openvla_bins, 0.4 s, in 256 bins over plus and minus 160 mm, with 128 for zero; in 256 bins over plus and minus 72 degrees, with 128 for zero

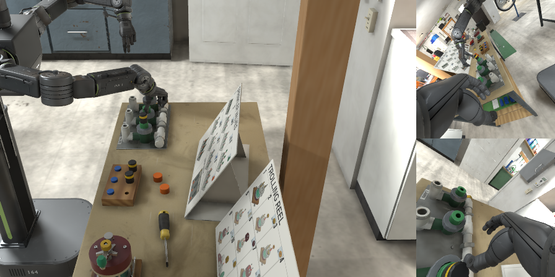R -198 -115 1709, -1 83 56, 54 -47 70, 58, tips 25 2 102, 20 72 106, 6 72 105, -8 34 55, -18 33 50. L -361 -397 1980, 0 83 56, -29 -54 79, 31, tips 13 -17 105, 20 -61 105, 6 -61 105, -9 -34 55, -18 -32 50. Base. Camera 995, 1 -83 -56

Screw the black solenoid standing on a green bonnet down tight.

122 140 110 128 128 128 206 123 128 129 128 128 128 128 128 128 128 128 128 128 128 128 128 128 129 128 128 128 99 128 128 128 128 128 128 128 128 128 128 128 128 128 128 128 128 128 128
